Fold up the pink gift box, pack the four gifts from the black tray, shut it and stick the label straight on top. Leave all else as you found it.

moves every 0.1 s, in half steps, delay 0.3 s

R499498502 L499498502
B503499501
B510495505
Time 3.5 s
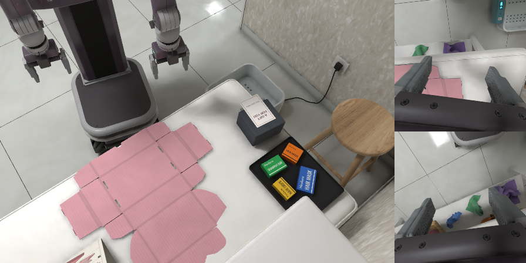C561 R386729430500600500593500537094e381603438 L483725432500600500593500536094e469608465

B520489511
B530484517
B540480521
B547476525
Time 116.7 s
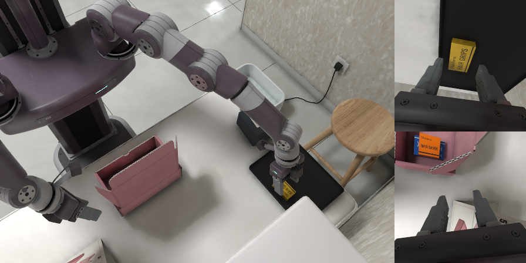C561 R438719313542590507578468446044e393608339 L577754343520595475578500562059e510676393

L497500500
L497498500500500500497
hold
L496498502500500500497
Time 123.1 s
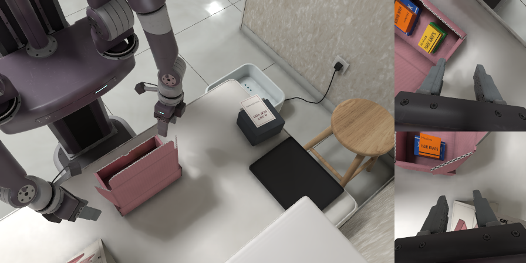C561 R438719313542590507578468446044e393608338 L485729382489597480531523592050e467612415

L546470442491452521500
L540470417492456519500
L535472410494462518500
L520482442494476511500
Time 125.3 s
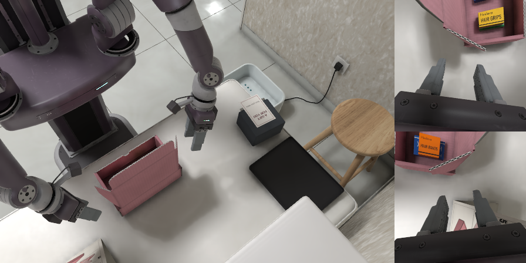C561 R438719313542590507578468446044e393609340 L502719363483591461468532589050e478614413

R498498470 L498498473 B488510500
R498500473 L498498473 B489509500
R500498477 L498496476 B490508500
R499498479 L499498479 B491507500
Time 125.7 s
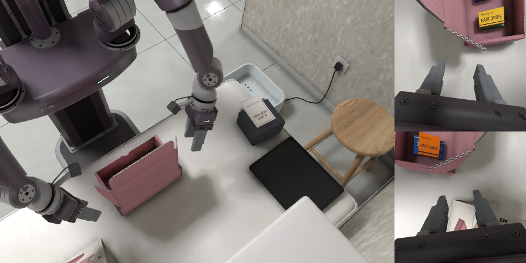C561 R438719313542590507578468446044e393611343 L502720363483591462468532589050e478615416

R499500482 L498498483 B493506500
R499498489 L497498490 B495504500
R499498494 L499498494
hold
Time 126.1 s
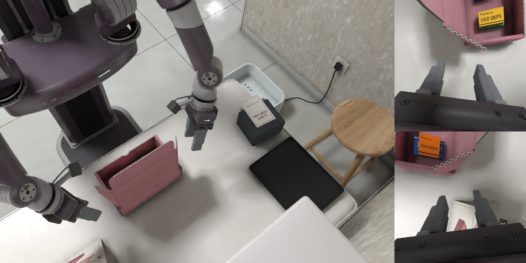C561 R438719313542590507578468446044e393612346 L502719364483591461468532589050e479616418

hold
hold
hold
hold
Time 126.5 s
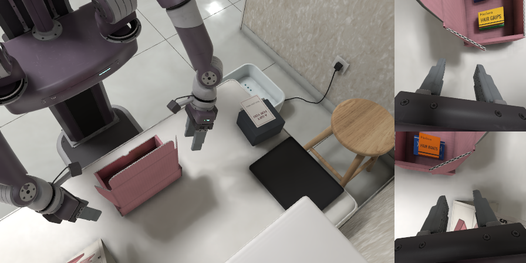C561 R438719313542590507578468446044e393613346 L502719363483591461468532589050e479616418

R499496502 L499496502
Re498506506 Le495506503
Re494512511 Le492512507
Re493516515 Le490516510
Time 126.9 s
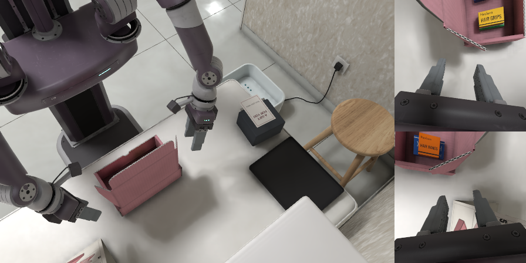C561 R438719313542590507578468446044e393613346 L502719364483591461468532589050e478616418

Re493516515 Le490516510
R499500502e493516512 L499498502e491516508
R500500500e495514509 L500500500e495512503
Re499508504 Le499508502
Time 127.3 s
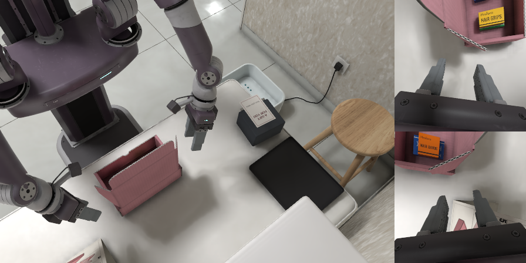C561 R438719313542590507578468446044e392615349 L502719364483591461468532589050e476619420

hold
L499498502
hold
hold
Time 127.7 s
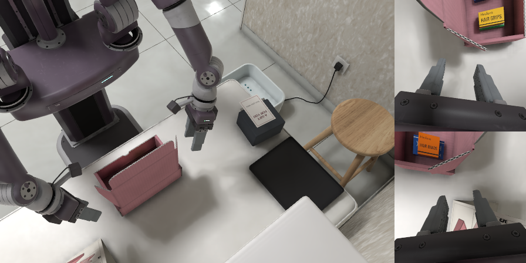C561 R438719313542590507578468446044e391617351 L502719363483591461468532589050e475620421

hold
R512498517 L483496492500500500494
R527496531500502500500 L468494483
R533494536 L461498482503500502500
R531496535 L464502484503502505500
R528504532505500504500 L468508485505502507500
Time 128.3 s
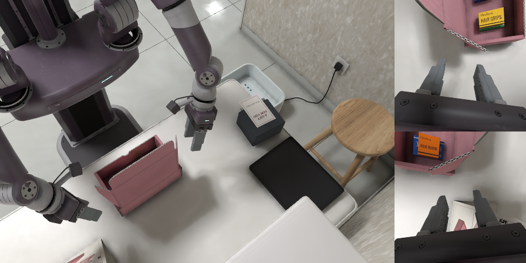C561 R440719315542590507578468446044e392616352 L500719362483591461468532589044e474620421

R523510528508498506500 L473512486508502506500
R521512522509496507500 L474514487508502506500
R520514520509498507500 L475516493508502506500
R507520526508498506500 L475518509506502505500
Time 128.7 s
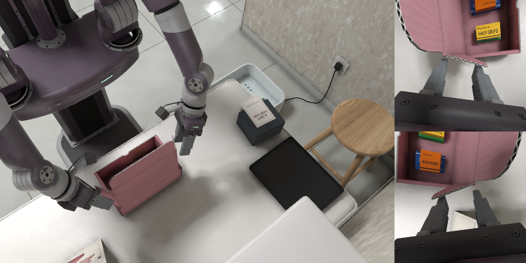C561 R446719322540591508578471445044e397616355 L493720359480591465467527590044e472620417

R492522529506498502500 L474522523505502504500
R480524535504498501500 L474522530
R476522534 L474522533500500500500
R476522534498500499500 L477526533497500498500
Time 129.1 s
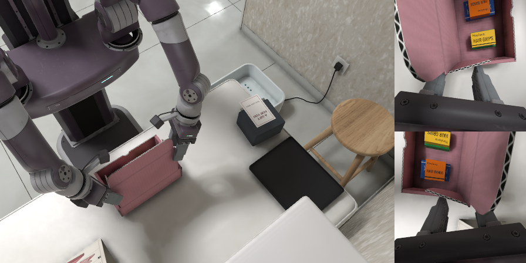C561 R449723327535592515580478445044e400619354 L488724358476592471468521592044e472622414

R474526530494498495500 L480530532494502495500
R475530526492494494500 L483534532494508495500
R476534522494488498500 L487536530498514496500
R479538514499478502500 L493540525502522497500
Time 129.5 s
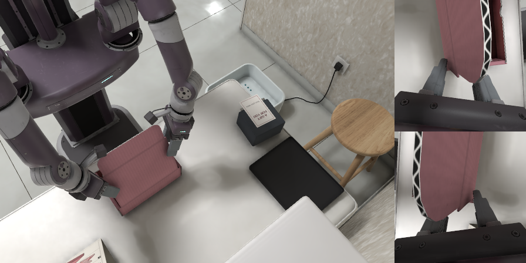C561 R444729333536592515581478445044e399619355 L483729364477592469468523592045e470622417

R481540508502472504500 L497540520506526499500
R489528504502480504500 L499526512504518501500
R495510503
L500498503500502500500
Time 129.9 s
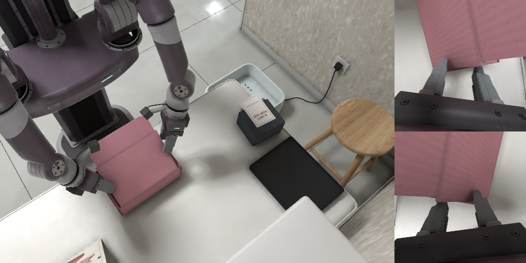C561 R440737337535592516586475456045e400624352 L481737370475592470480525595044e473627416

hold
L499498502
hold
hold
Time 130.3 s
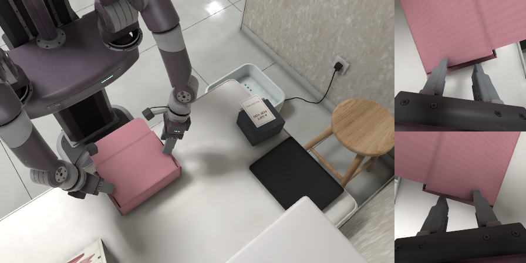C561 R439739337533593519589476461045e400624351 L481739371473592473486524596044e474628415

L513462523500506497540
L518426545498516496540
L484408553494536495540
L439414549491552493518
L403446530487554490500
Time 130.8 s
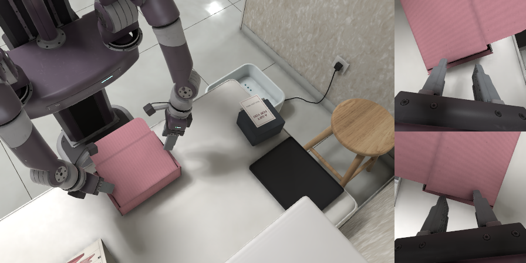C561 R439739337533593519589476461045e400624351 L483732375473593474491525596076e472622421

L382482514486552492500
L372504504485548493500
L371514496485544493500
L383524474488532496500
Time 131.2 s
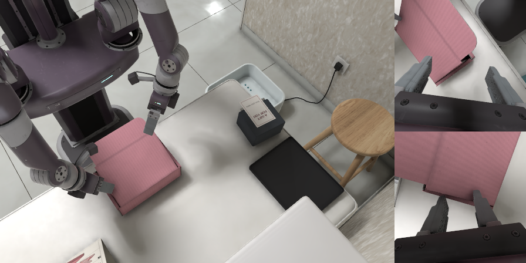C561 R439739337533593519589476461045e400624351 L466720382470592476528532590094e458613431

L402530456493520499500
L440520466
L477506487
hold
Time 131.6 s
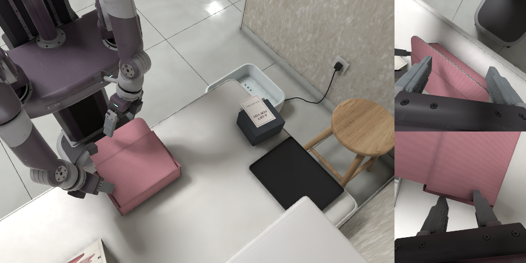C561 R439739337533593519589476461045e400624351 L442725376469592476550537578094e450616429

R499500502
R498498496500502500500 L497500500
R499488466498514503500 L497510500
R506480437497526508500 L498522503
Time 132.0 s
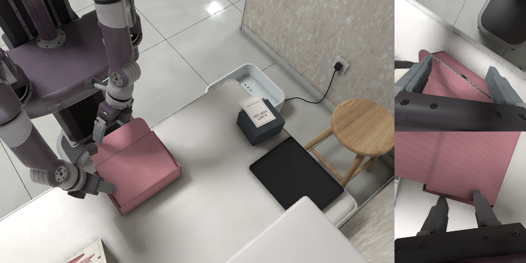C561 R439739337533593519589476461045e400624351 L439726375468592476550538578094e449617427

R543490429496542512500e503496490 L499526504498500499500e504514485
R584506438493554515500e555522498 L498528506e501514486
R613516453492556514500e543514500 L497526508499500502500e503516487
R622520471491552511500e542522505 L495526509e503516487
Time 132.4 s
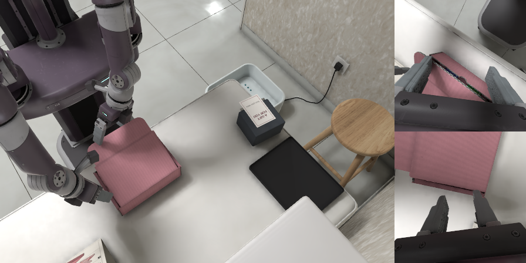C561 R442737326531594512581480446044e401624349 L438730375468591475550539577094e450619425

R617526510494534508500 L495526509e503518487
R611532546496514505500 L494526508e503516487
R604534566 L495526506e503516487
R589530567e560538537 L497526508498502499500e501520488
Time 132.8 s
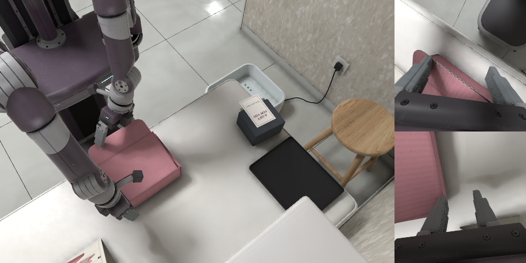C561 R465741321524597499560484421044e417633351 L438736376467591475550540577094e450623422

R549520551500500497500e536518526 L497526508e501520488
R510510533e513502515 L497526508500504497500e501520486
R494504518e498496506 L495528506e501522486
Re500498503 L496526505500504497500e500520487
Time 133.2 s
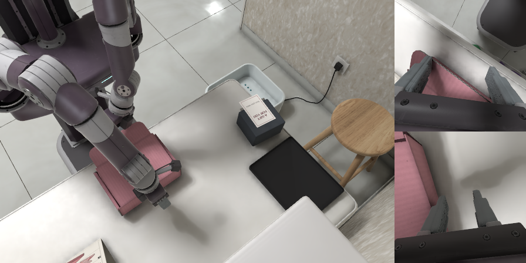C561 R483748333523597497559484421044e429641358 L437742377467591474551540576094e450626420

L498516503
hold
hold
L500518497501502498500
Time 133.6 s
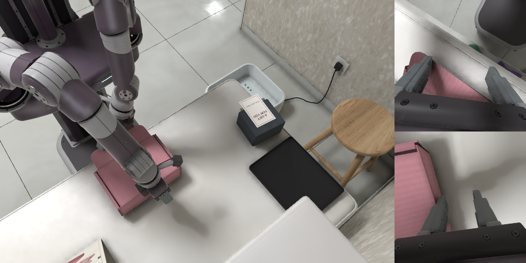C561 R482748335524597497559484421044e429640359 L437747378468591475553540575094e451630418

L499536494502502497500
L501538496502502494500
L501528498
L502516494502500497500
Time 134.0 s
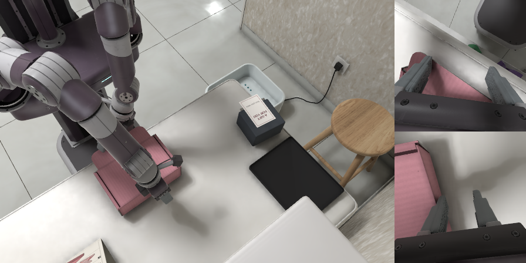C561 R482748335524597497559484421044e429640359 L437751377468592476554539574094e451633416

L506504492
L508496486501504498500
L512492481498506499500
L513486480494510498500
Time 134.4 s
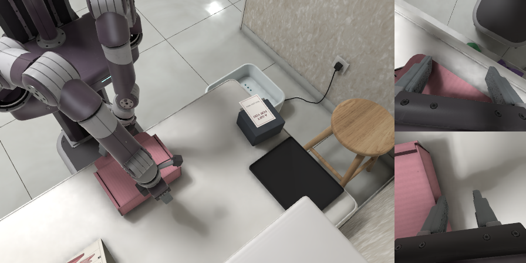C561 R482748335524597497559484421044e429640359 L438754376469592477556537574094e451636414

L515480481491514498500
L514468478490518497500
L516458477492518494500
L512452481493516492500
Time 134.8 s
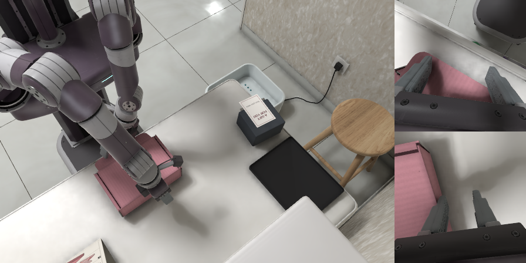C561 R483748335524597497559483421043e429640358 L440752373467592476561539569094e453635413

L508450486496516492500
L507454488498512493500
L511460483501510493500
L518474474501506493500
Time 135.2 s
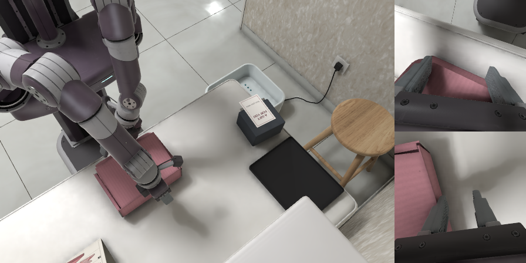C561 R482748335524597497559483421043e429640359 L442743370469592477570539560094e453628414

L518486471502502494500
L491492505501496498500
L461488546501490506500
L459476552499480514500
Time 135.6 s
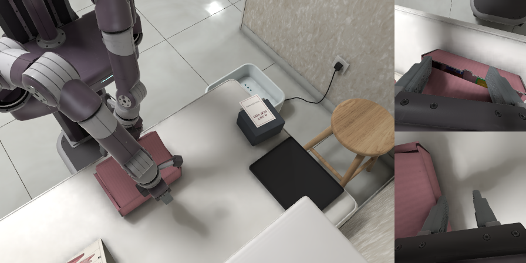C561 R482748335524597497559483421043e429640359 L446738366472594479574535558094e454623411

Re499502502 L474462536501468521500e498476542
Re499504502 L493456512505456526500e509472525
L503458492506450528500e510480516
L509468482507448526500e511486509
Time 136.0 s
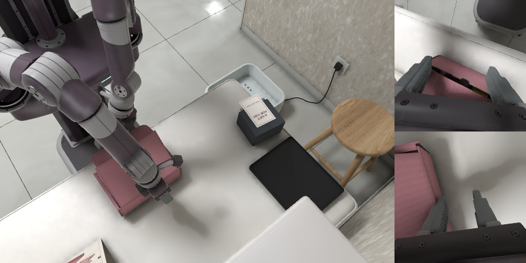C561 R482748335524597497559484421044e429640359 L439733374467591475561541568094e451619420

Re502500501 L510476480509446525500e510490503
L512480479510444523500
L512482481510448520500
L507486488505468514500
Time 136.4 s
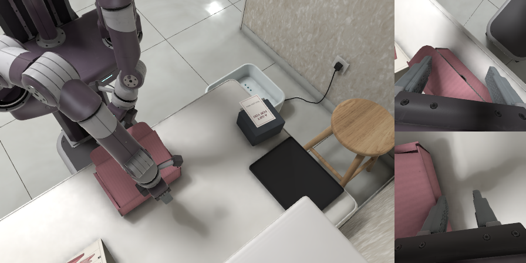C561 R482748335523597498559484421044e429640359 L441726371461586466523544587094e453616423

hold
hold
hold
L509516489
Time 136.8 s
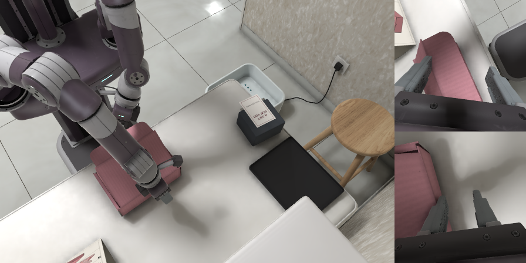C561 R482748335523597498559484421044e429640359 L442724369462583460496542591094e454615423

L520530475
L524526466501500498500
L526518464
L525524468500500497500
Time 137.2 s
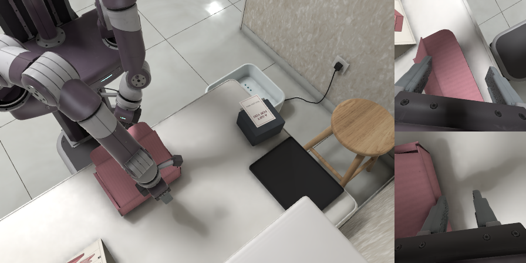C561 R482748335523597498559484421044e429640359 L444727366461583460496541591094e456618419

L522536472502502494500
L519542472511504486500
L522544472521502476500
R500500500500500500500 L500500500500500500500
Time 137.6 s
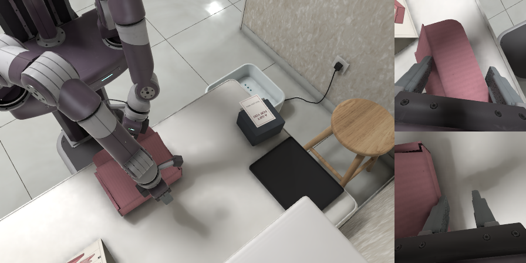C561 R483747333525597496559481421039e429641358 L449731361461582459494542590094e459622414

R496500505 L498494506498502503500
hold
hold
hold
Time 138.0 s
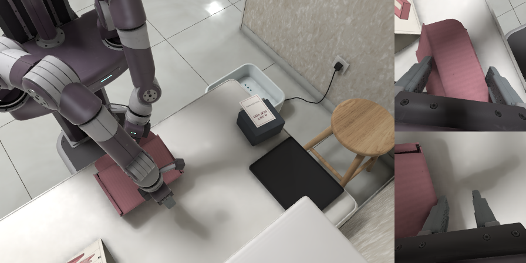C561 R484748332526596494559480422043e429641358 L450731360462580455491546589094e460624415

L497506498
hold
L493506502
L488506509
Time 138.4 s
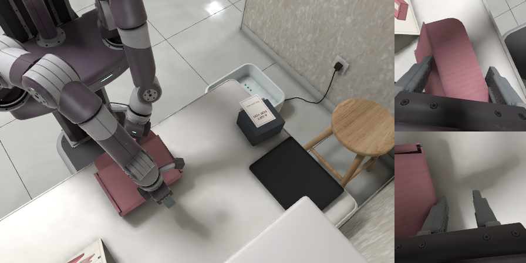C561 R484747332526596495558480421043e429641358 L450731360462582457492543590094e459623414

L486502512
L485498513
L482494516504506498500
L481490521505508497500
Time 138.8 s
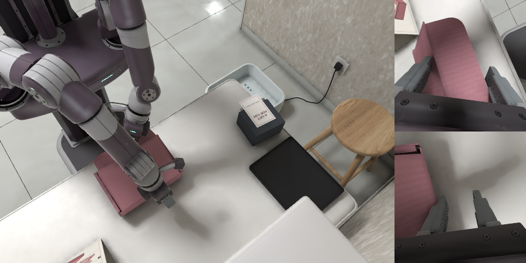C561 R484748332525597495558481421044e429641358 L449732361463583458492543590094e458623415

L481486521505508497500
L480484522504506498500
L479478524503504500500
L477474526
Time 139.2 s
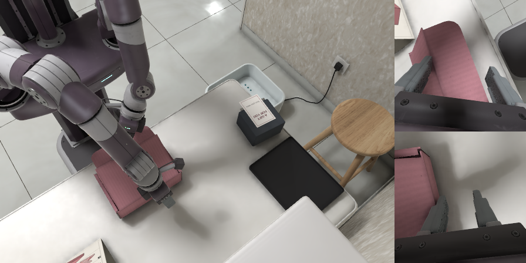C561 R484748332525597495558481421044e429641358 L445730365463585462497540592094e456620417

L482480519
hold
hold
hold
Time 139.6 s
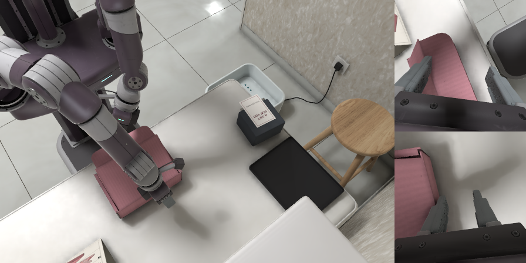C561 R484748332526597495558480421044e429641358 L441726369463585463499539592094e453616422

R496500502500502500500 L513502487494504508500
R492500501502504501500 L527504473488508516500
R492500501503504502500 L530504468489506514500
R492502501503504502500 L527504468492502507500
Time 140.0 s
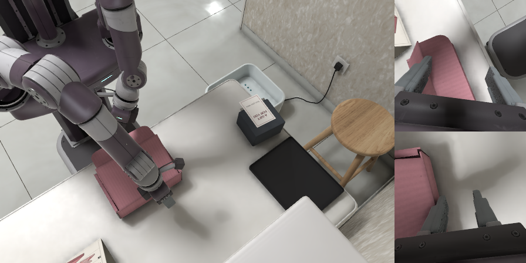C561 R484748332525597495558481421044e429641358 L442726368460584463499540591094e455617421

R490502503503504500500 L521510470496500502500
R489502501503504500500 L519518472
L517522472501500498500
R493504502 L518522471502500494500
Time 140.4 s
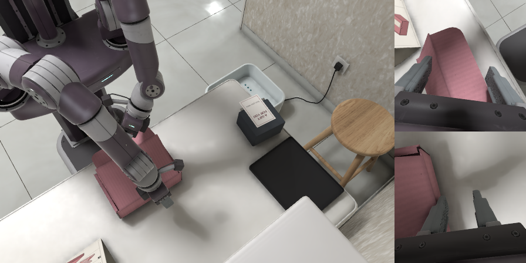C561 R483748332525597496555483419043e429641357 L448728362453578459498545589094e461622415

L517524472504500488500
L514526475509498482500
L508524486514498478500
L504520495516500477500
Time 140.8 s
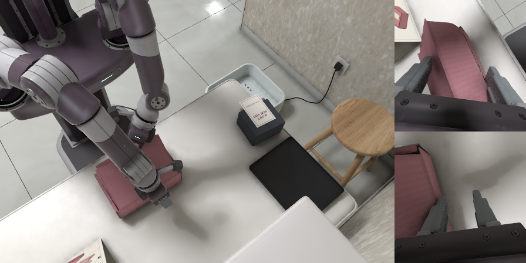C561 R482748332524597497555483418044e428641357 L452733356456581461500543590094e463626409

L505518494520500475500
L507516491523500474500
L505512494520500478500
L499508504514502483500
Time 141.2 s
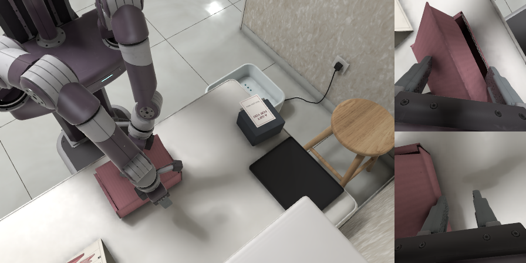C561 R482748332524597497555483418043e428641357 L454737353470591471505532595094e460625404

L494506511510502487500
L490510515509502492500
L490508513507502495500
L493506509
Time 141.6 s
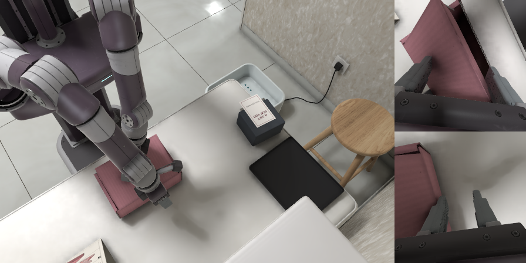C561 R482748332524597497555484418044e428641357 L454738353482596480508521597094e456624399

hold
hold
L487506520505504497500
L480510532
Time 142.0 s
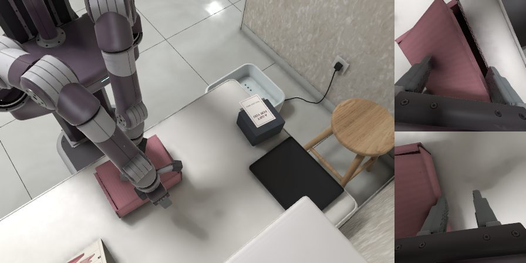C561 R482748332524597497555484418044e428641357 L454739354484597481507520598094e455624399

R496500502500500500500 L477514536505504497500
R499498502 L481518531
L490522520
L494522511
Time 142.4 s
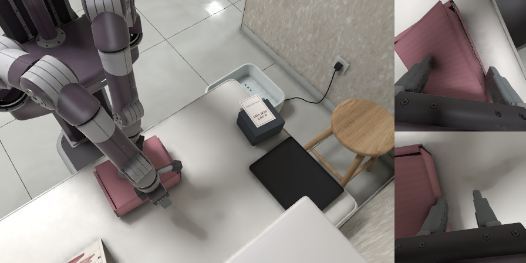C561 R481748332524597497555484418044e428641357 L451741358486598483509518598094e453623399

L498518506
L498514503502500501500
L498510503
hold
